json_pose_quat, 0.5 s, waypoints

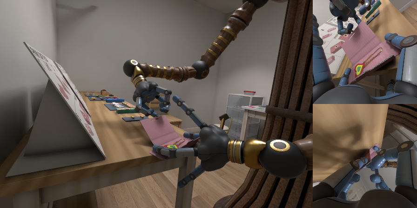R 583 -191 63, -32 64 -70, -31 63 71, 16, tips 0 -1 179, 35 0 132, 0 35 132, -34 0 132. L 582 -75 11, 44 -88 -18, -89 -45 0, 156, tips 0 88 179, 146 0 157, 0 -88 179, -146 0 158. Camera 841 352 211, -39 -91 -15, -92 38 7
{"right": {"position": [0.583, -0.191, 0.063], "rotation": [0.088, 0.210, -0.898, -0.377], "gripper": 0.016, "thumb": [0.000, -0.001, 0.179], "index": [0.035, 0.000, 0.132], "middle": [0.000, 0.035, 0.132], "ring": [-0.034, 0.000, 0.132]}, "left": {"position": [0.582, -0.075, 0.011], "rotation": [0.336, 0.654, -0.404, 0.545], "gripper": 0.156, "thumb": [0.000, 0.088, 0.179], "index": [0.146, 0.000, 0.157], "middle": [0.000, -0.088, 0.179], "ring": [-0.146, 0.000, 0.158]}}

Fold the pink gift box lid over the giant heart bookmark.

{"right": {"position": [0.554, -0.134, 0.089], "rotation": [0.090, 0.211, -0.896, -0.381], "gripper": 0.014, "thumb": [0.000, 0.001, 0.178]}, "left": {"position": [0.582, -0.075, 0.006], "rotation": [0.333, 0.656, -0.405, 0.543], "gripper": 0.159, "middle": [-0.007, -0.090, 0.178]}}
